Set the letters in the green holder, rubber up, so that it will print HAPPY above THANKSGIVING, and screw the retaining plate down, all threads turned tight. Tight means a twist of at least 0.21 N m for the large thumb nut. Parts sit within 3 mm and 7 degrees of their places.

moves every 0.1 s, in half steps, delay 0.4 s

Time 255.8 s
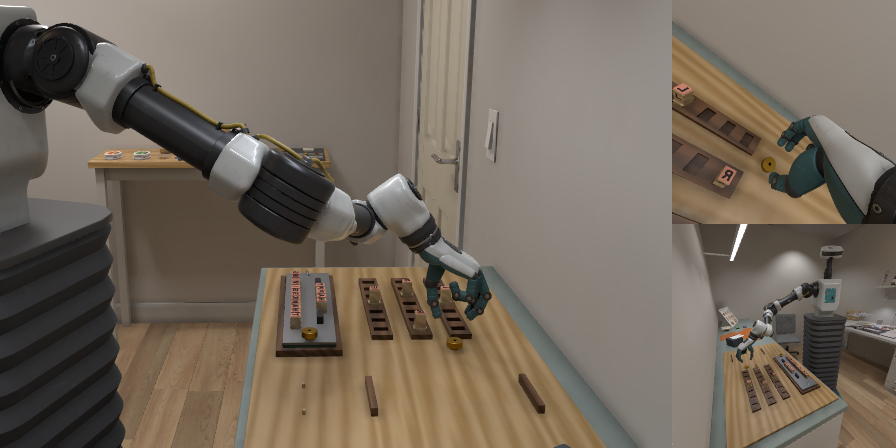C515 R554620543500600500600500504040t515519625i524575625m506575625r490540566l478539560e485554475

R498498501
hold
hold
hold
hold
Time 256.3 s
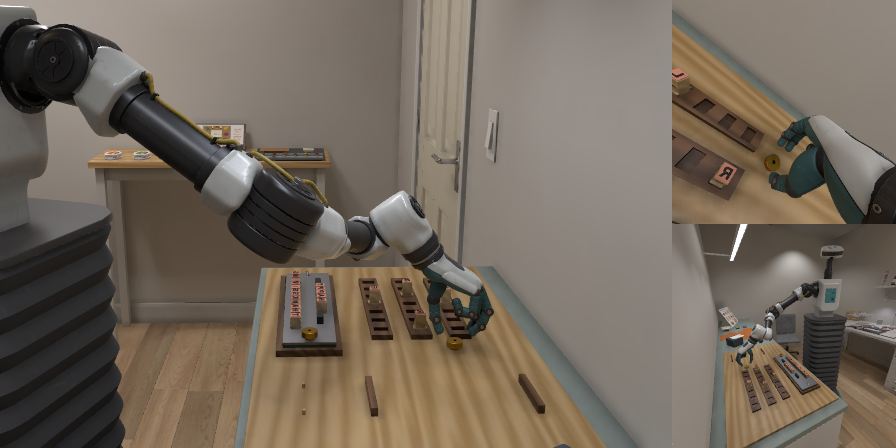C515 R555625542500600500600500505040t515519625i524575625m506575625r490540566l478539560e482559476

hold
R497494503
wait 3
R498512501
R500528500
R498532501
R496524502
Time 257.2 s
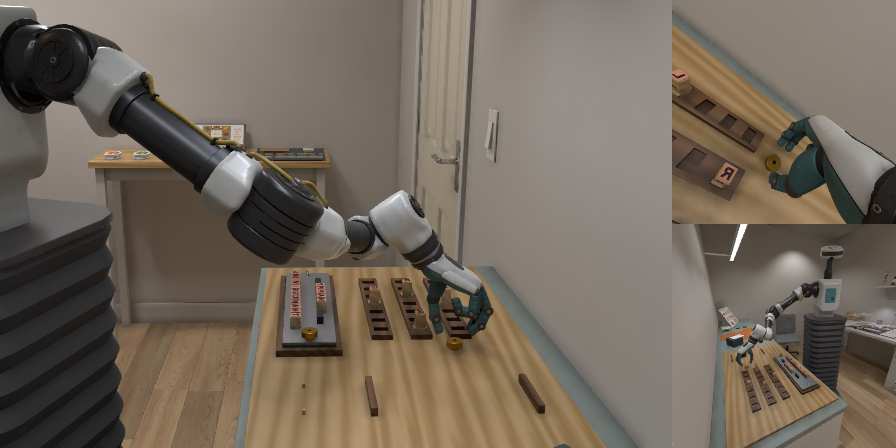C515 R554624543500600500600500504040t515519625i524575625m506575625r490540566l478539560e482559476

R496510502
hold
hold
R498496501t500506500i500495500m500496501
hold
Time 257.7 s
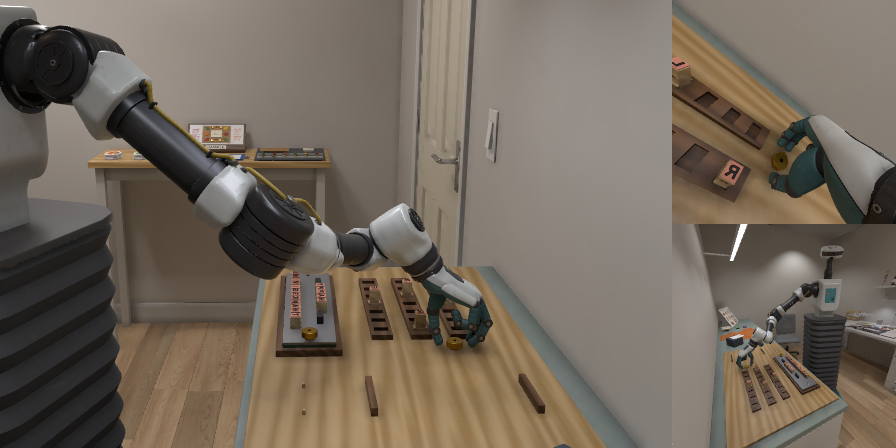C515 R554631543500600500600500505040t515519625i524575625m506575625r490540566l478539560e479565479

Rt500505500i500495500m500495500
Rt500505500i500495500m500494500
Rt500505500i500495500m500494500
Rt500505500i500494500m500494500
Rt500500499i500494500m500499500
Ri499497500
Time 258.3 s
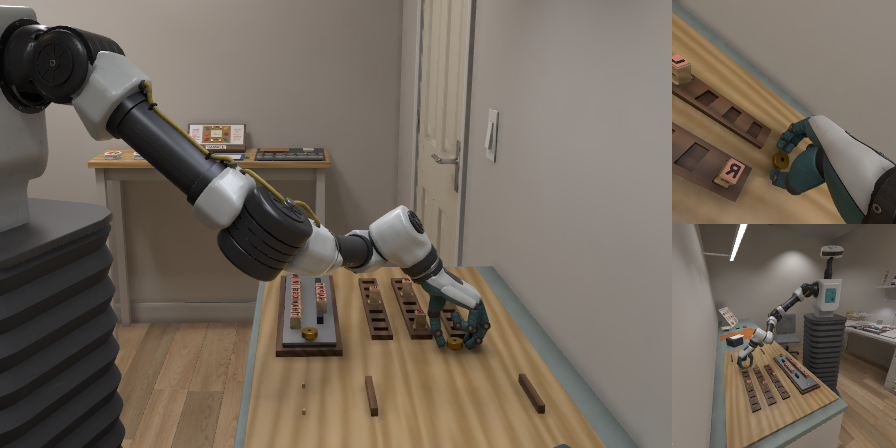C515 R554631543500600500600500504029t515525625i524569625m506570626r490540566l478539560e479565479

Rt500508498i499498499m500496498
Rt501514497i499497498m500494497r500500497l501500498
R498494501m500494498
R498484501i499496499r500500497l501501497
R500468500t501510498r500500497l501501497
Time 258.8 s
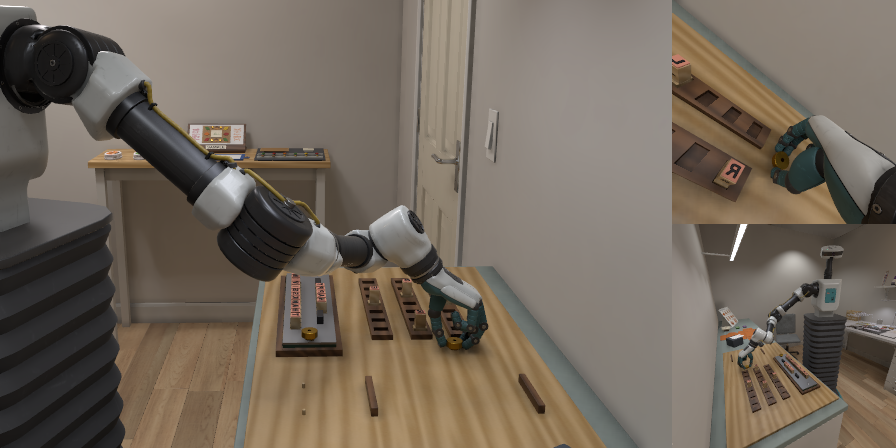C515 R554631543500600500600500504023t515526624i524563626m506566626r490540566l478539560e479565479

R500442500m499493498
R493424505500498500500r500500497l500500498
R471426529500492500500t500511497l500500498
R448444556500484500500t500513496i499495498m500493497r500501497l500500498
R431468579501478502500t500514496i499494498m500492497l500501498
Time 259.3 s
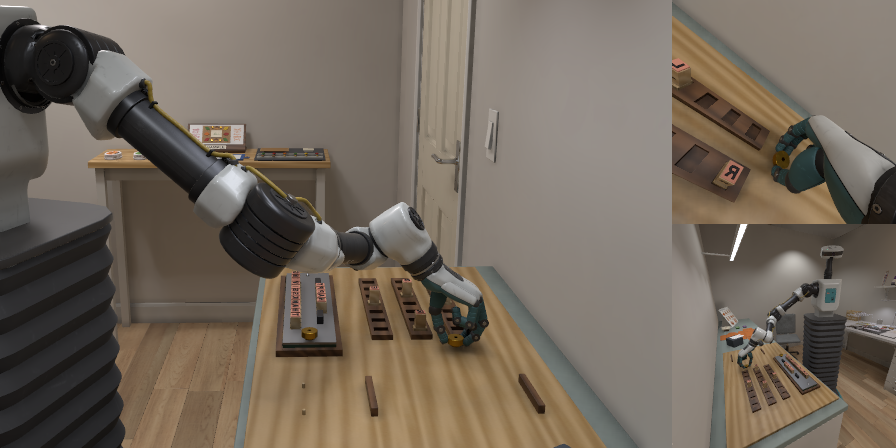C515 R555627543500600500600500504021t515529624i524564625m507565626r490540562l479540556e482560477

R422484589500474500500t500514496r500501498l500501498
R419496592500474500500r500501498
R419498592500474500500l500501499
R421498591500474500500r499501499l500501499
R419496592500472500500
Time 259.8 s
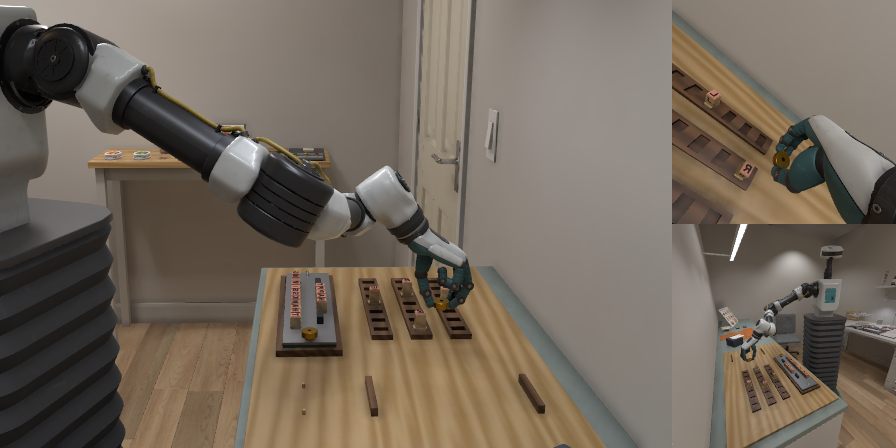C515 R545615554500600500599500515020t515529624i523563625m506565626r490541558l479540553e483559478

R419496592500474500500
R418496590500474500500
R420498590500474500500
R420498590501474502500
R420498590501474502500
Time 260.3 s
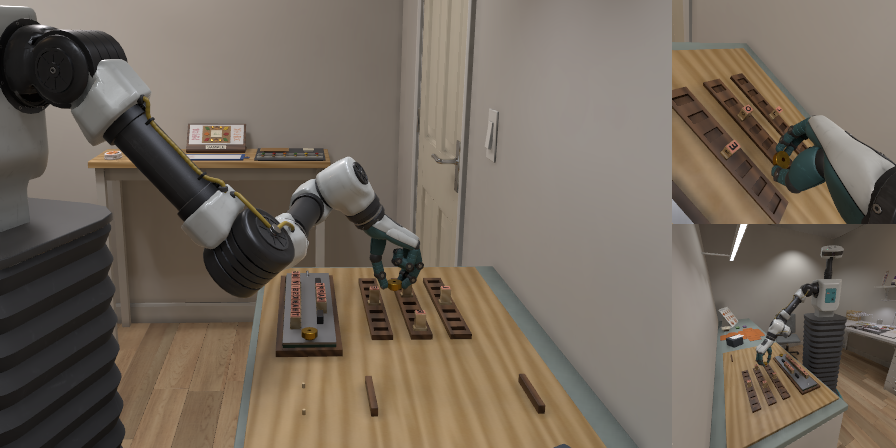C515 R526614576500600500593500537020t515529624i523563625m506565626r490542556l478542551e467580496

R420496590502474499500
R418496590502474499500
R420496590502474499500
R427496580500476500500
R438496569500478500500
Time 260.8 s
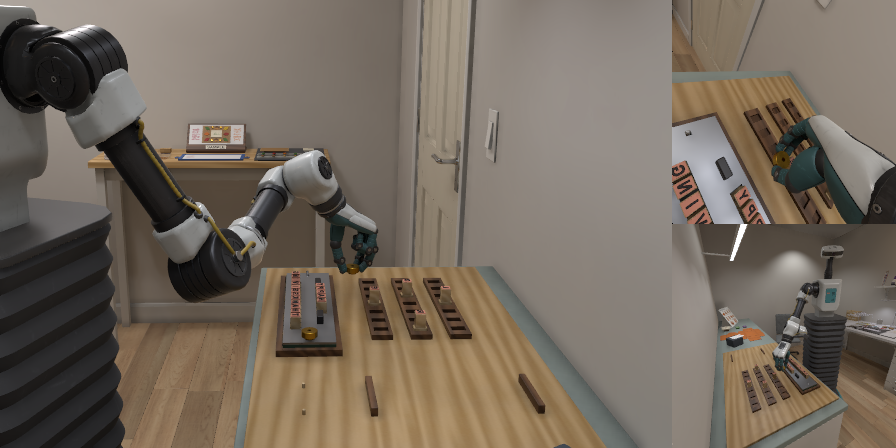C515 R507615598499600500583500556020t515529624i523563625m506565626r490542556l478542551e450589518

R455500549500486500500
R471504529500492500500
R485504511
R494498502502498499500
hold
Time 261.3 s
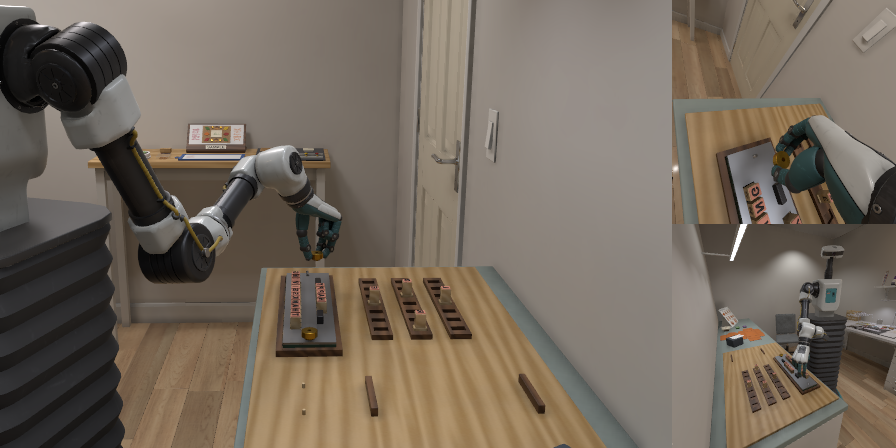C515 R490614619500600500570500572020t515529624i523563625m506565626r490542556l478542551e437588534

hold
hold
hold
hold
hold
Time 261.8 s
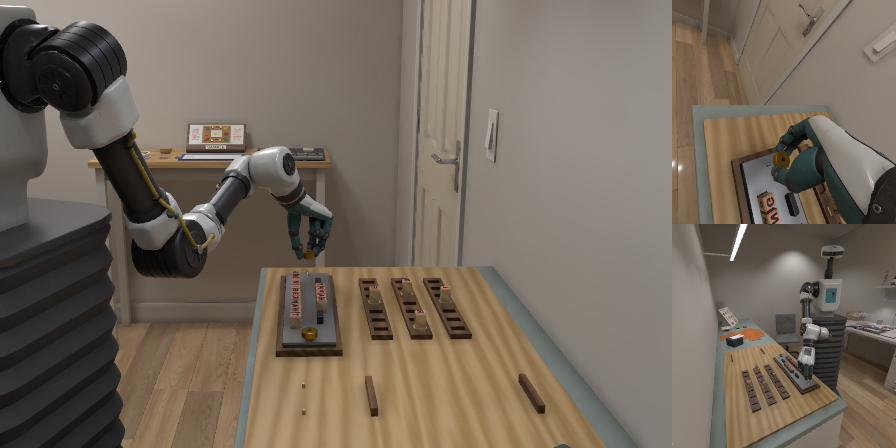C515 R488616621500600500568500574020t515529624i523563625m506565626r490542556l478542551e435588535

Rt499514496i500495499m500491496r500501500
R498496496
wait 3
R497504499
R496512500
R496518500
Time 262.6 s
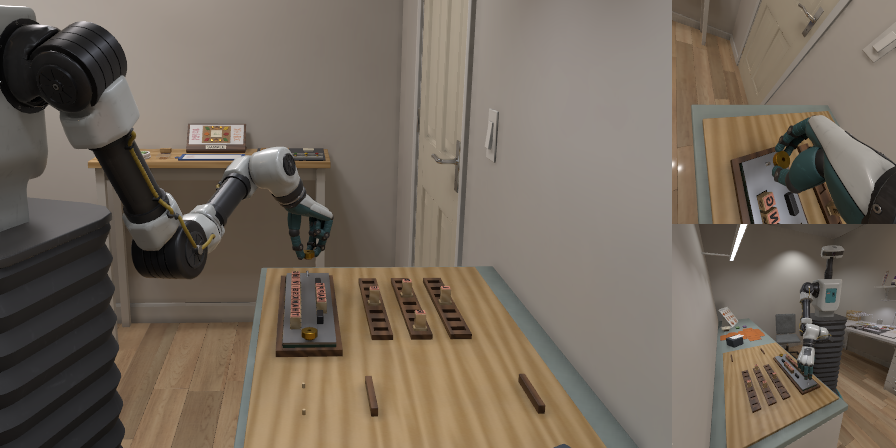C515 R488616621500600500568500574020t514529624i524563625m506565625r490543556l478542551e436588534

R496518500
R497518499
R497514499
R497510499
R497508499
R497508499t501514496
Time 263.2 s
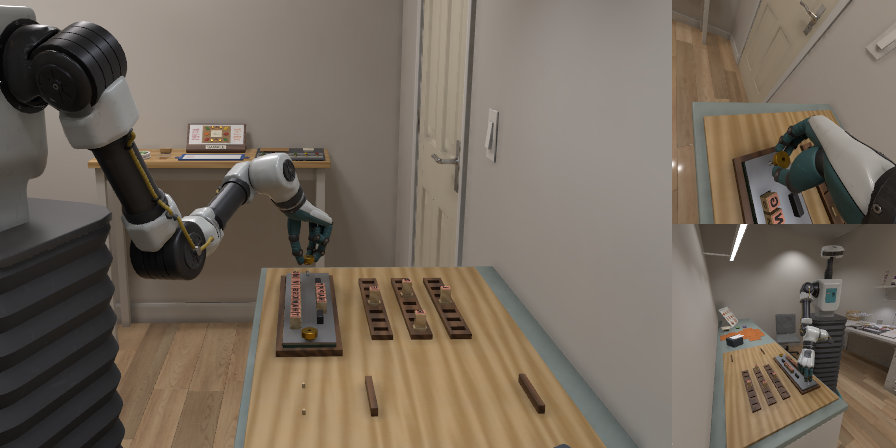C515 R488620621500600500568500574020t514529624i524563625m506565625r490543556l478542551e435589534

R497506499
hold
R497500499
hold
hold
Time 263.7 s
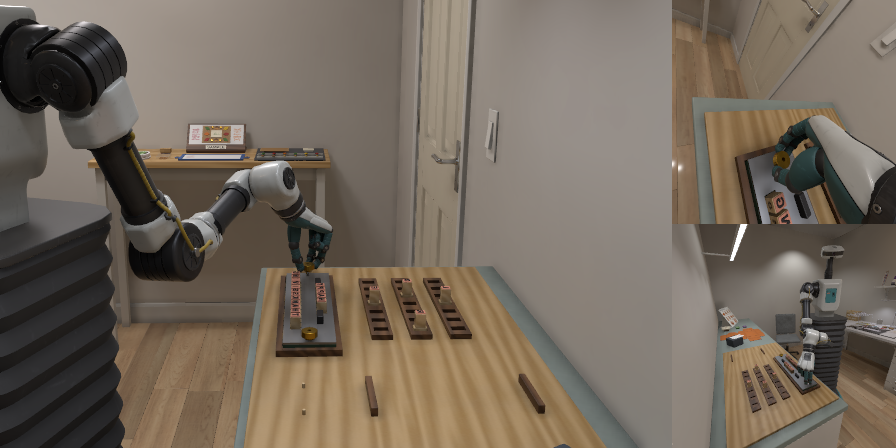C515 R488623621500600500568500574020t514529624i524563625m506565625r490543556l478542551e434589533

hold
R499498498500522500500
R499502498500544500500
R497502499500556500500
R497502499499558498500
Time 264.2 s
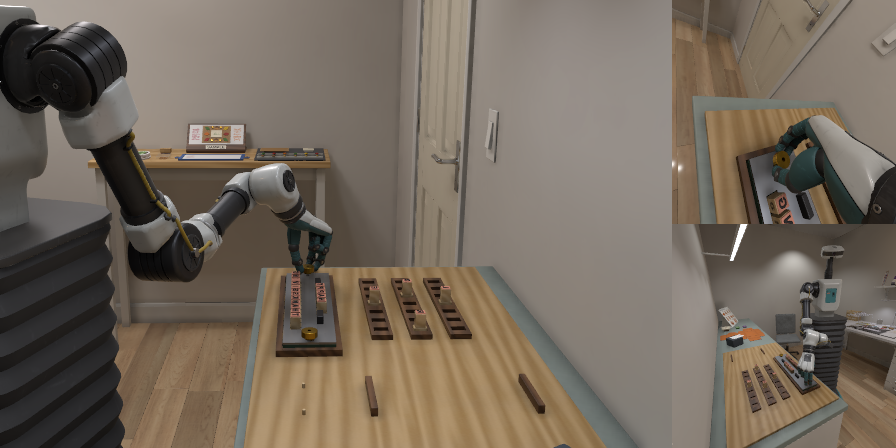C515 R488624621500600500568500574020t514529624i524563625m506565625r490543556l478542551e434589533

R499500498499558498500
R499500498500558500500
R499498498500558500500t502514496i499495498
R499498498498556501500t501510498i499496499m500493498
R499498498498536501500t500503499i500499500m500497499
